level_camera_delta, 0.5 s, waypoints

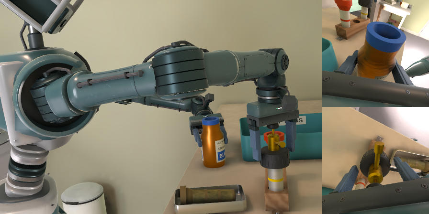R 233 318 849, -1 100 1, -93 0 -37, 85. L 124 380 1155, 7 35 -93, -100 -1 -8, 72. Base. Camera 1280, -2 21 98, 99 11 0

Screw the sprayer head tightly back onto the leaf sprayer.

R500503501500500500460 L500500500500500500490 B500500500
